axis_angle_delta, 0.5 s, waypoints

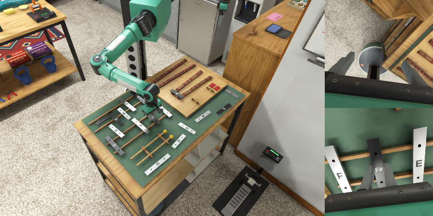R 319 -735 33, -1 -2 -100, -46 -89 2, 23. L 550 33 309, 0 0 -100, 0 -100 0, 110. Base. Camera 643 -1478 1054, -22 62 -76, 94 33 0

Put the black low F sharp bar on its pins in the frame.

right position: 1.5 3.3 5.7; gripper: 1.5
left position: 0.0 0.0 0.0
